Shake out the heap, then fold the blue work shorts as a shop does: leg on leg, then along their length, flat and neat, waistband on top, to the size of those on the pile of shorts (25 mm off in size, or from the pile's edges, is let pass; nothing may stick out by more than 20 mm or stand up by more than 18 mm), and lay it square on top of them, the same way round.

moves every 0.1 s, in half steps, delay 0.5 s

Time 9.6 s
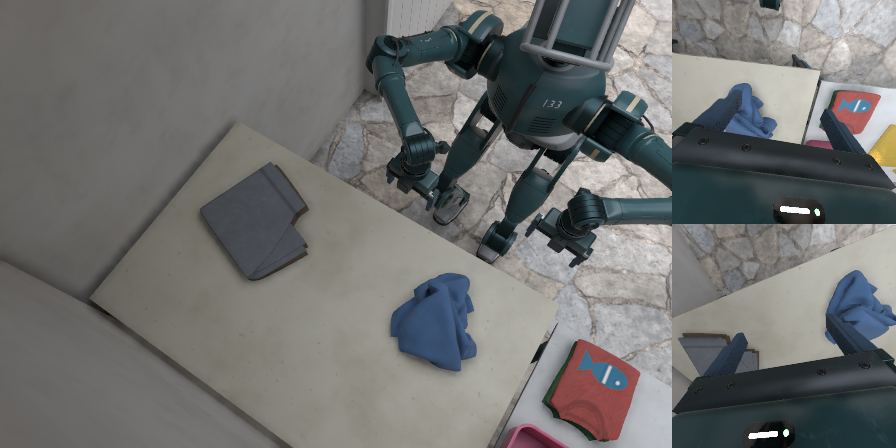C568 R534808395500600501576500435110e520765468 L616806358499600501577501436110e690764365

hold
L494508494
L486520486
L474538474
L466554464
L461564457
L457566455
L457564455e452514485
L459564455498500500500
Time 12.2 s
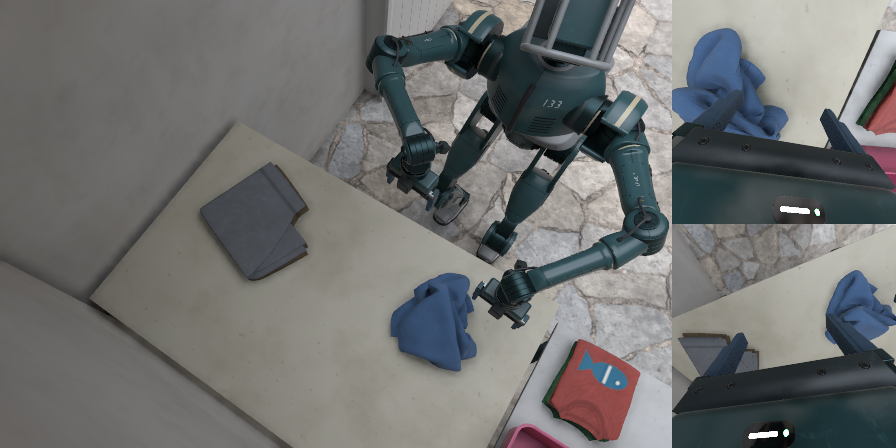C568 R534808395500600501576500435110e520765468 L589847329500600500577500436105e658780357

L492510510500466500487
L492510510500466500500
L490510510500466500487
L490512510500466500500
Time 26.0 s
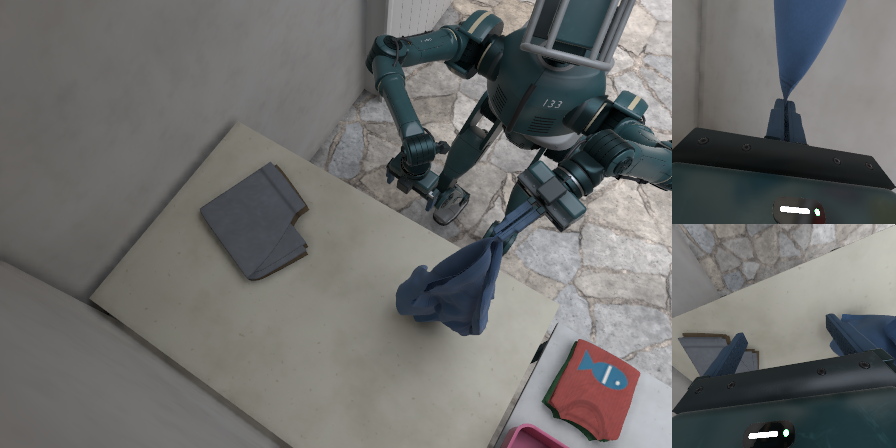C568 R534808395500600501576500435110e520765468 L559711330420532449554500416003e657742377

hold
hold
hold
hold
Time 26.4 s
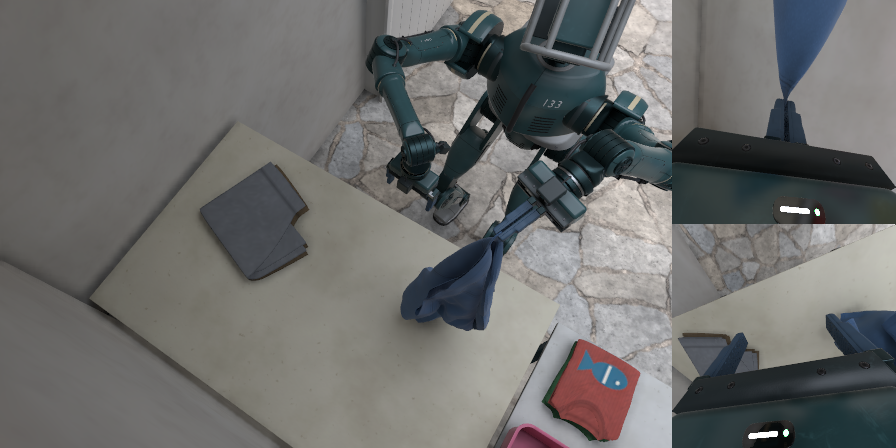C568 R534808395500600501576500435110e520765468 L559711330420532449554500416003e657742377

hold
hold
hold
hold
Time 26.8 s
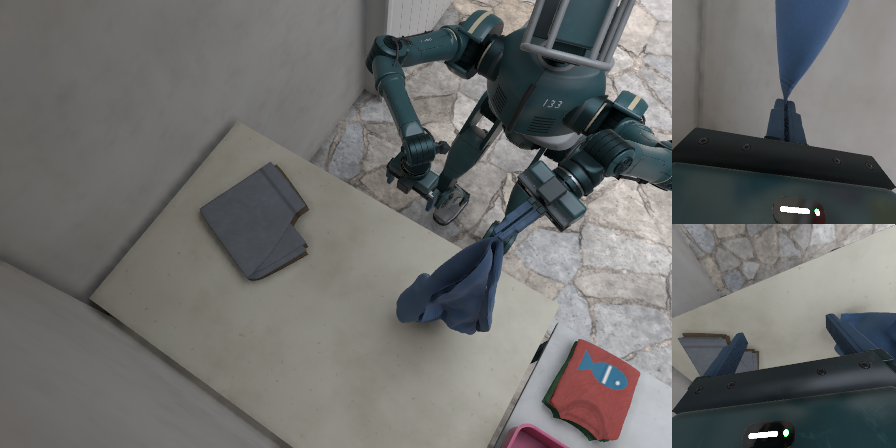C568 R534808395500600501576500435110e520765468 L559711330420532449554500416003e657742377

hold
hold
hold
hold
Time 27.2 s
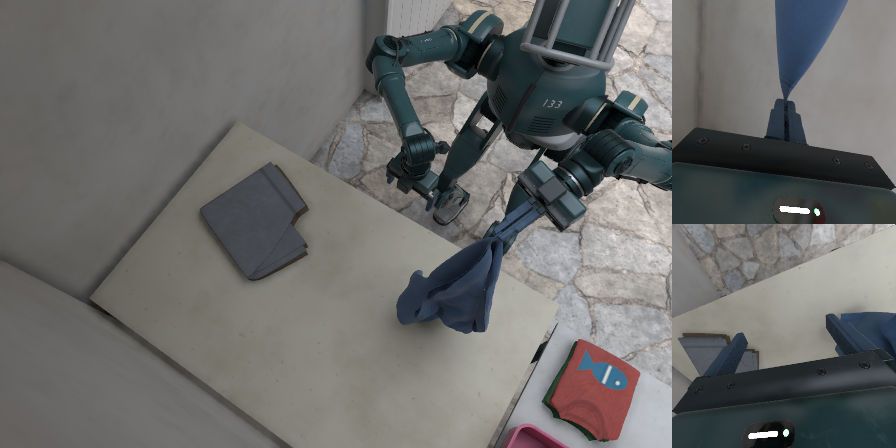C568 R534808395500600501576500435110e520765468 L559711330420532449554500416003e657742377

hold
hold
hold
hold
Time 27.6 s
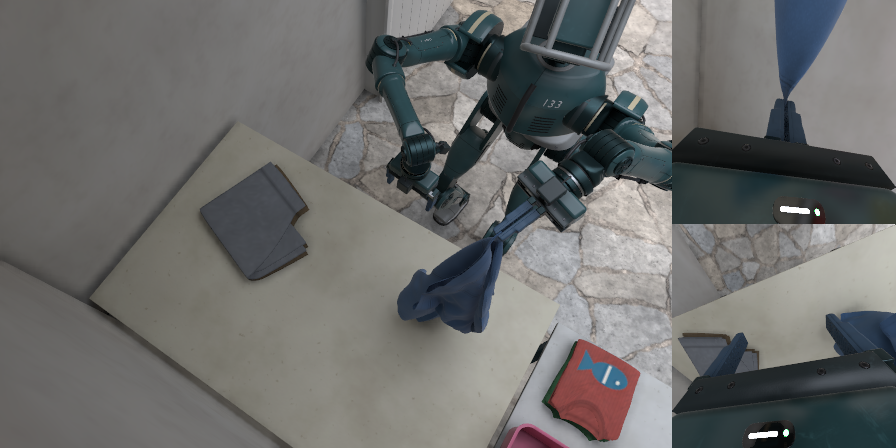C568 R534808395500600501576500435110e520765468 L559711330420532449554500416003e657742377

hold
hold
hold
hold
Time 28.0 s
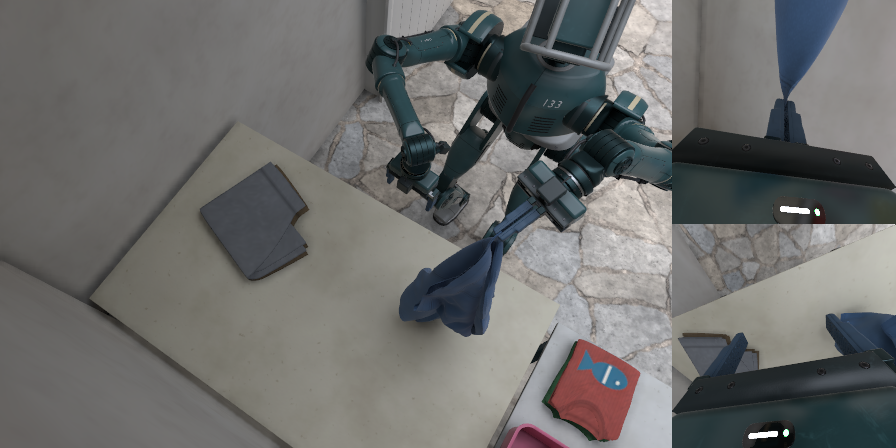C568 R534808395500600501576500435110e520765468 L559711330420532449554500416003e657742377

hold
hold
hold
hold
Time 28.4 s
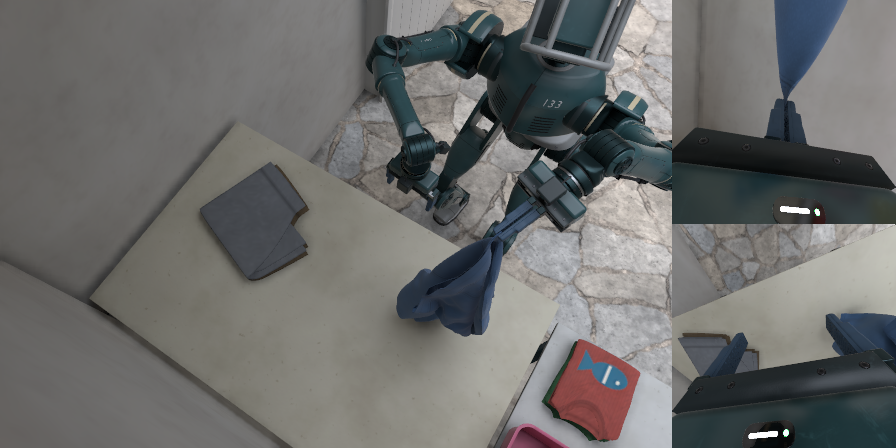C568 R534808395500600501576500435110e520765468 L559711330420532449554500416003e657742377

hold
hold
hold
hold
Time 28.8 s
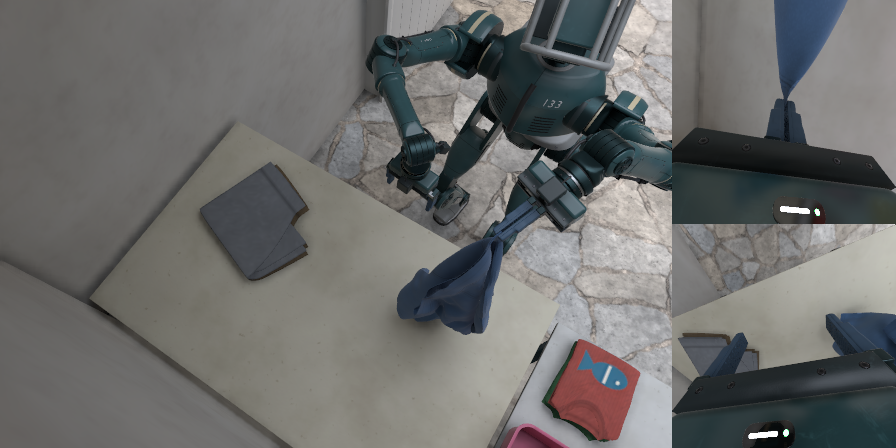C568 R534808395500600501576500435110e520765468 L559711330420532449554500416003e657742377

hold
hold
hold
hold
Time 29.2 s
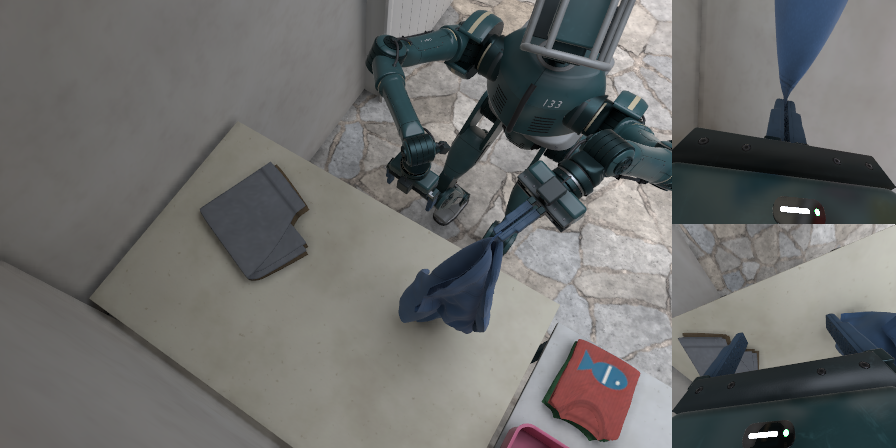C568 R534808395500600501576500435110e520765468 L559711330420532449554500416003e657742377

hold
hold
hold
hold
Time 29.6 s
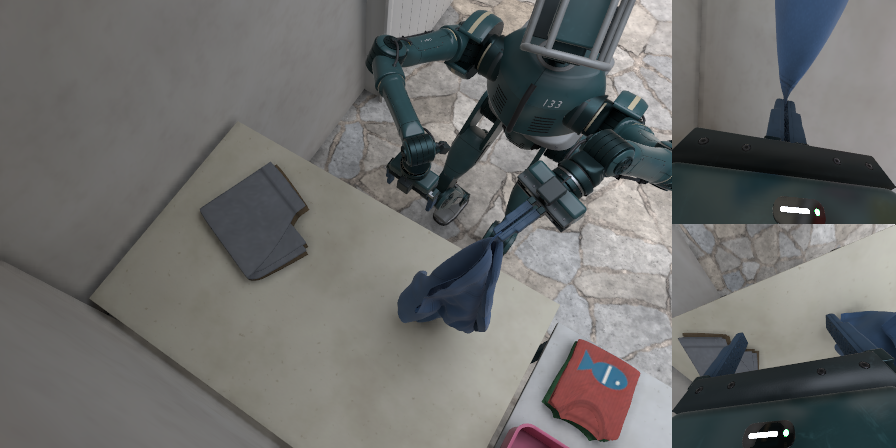C568 R534808395500600501576500435110e520765468 L559711330420532449554500416003e657742377

hold
hold
hold
hold
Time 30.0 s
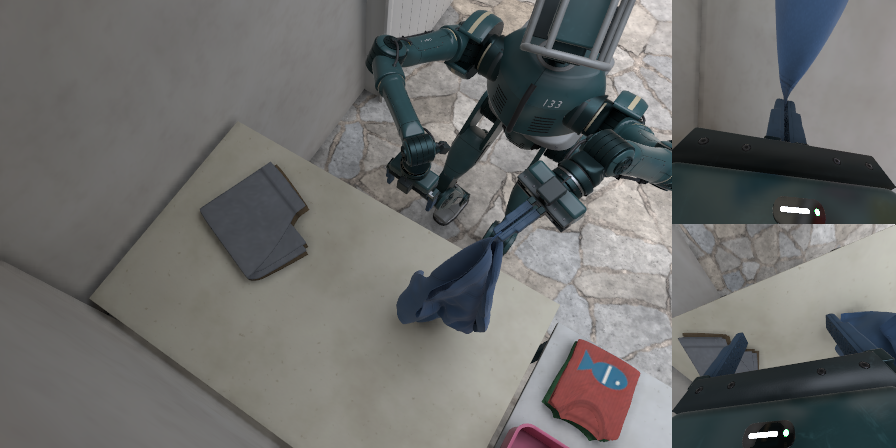C568 R534808395500600501576500435110e520765468 L559711330420532449554500416003e657742377

hold
hold
hold
hold
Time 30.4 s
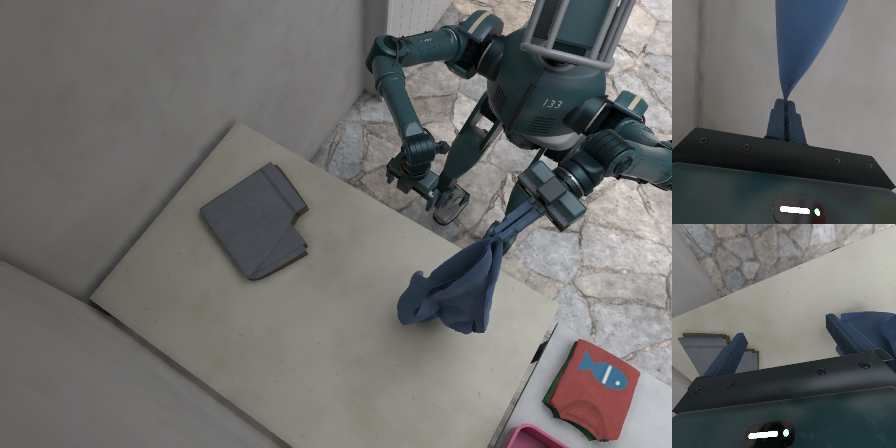C568 R534808395500600501576500435110e520765468 L559711330420532449554500416003e657742377

hold
hold
hold
hold
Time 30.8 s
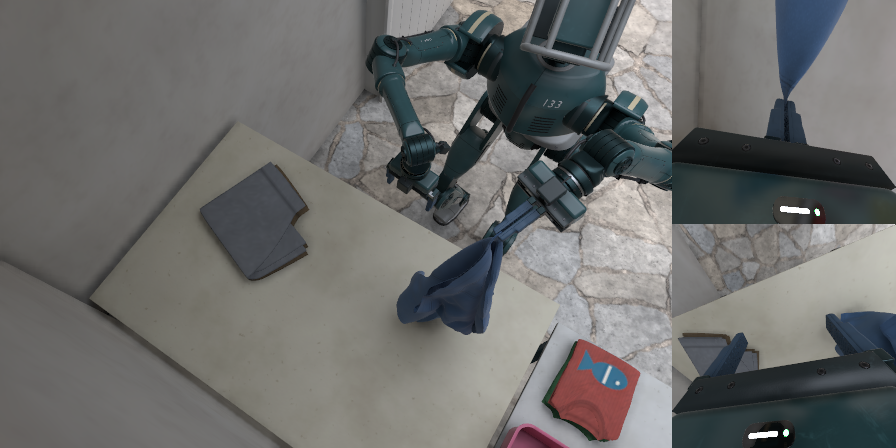C568 R534808395500600501576500435110e520765468 L559711330420532449554500416003e657742377

hold
hold
hold
hold
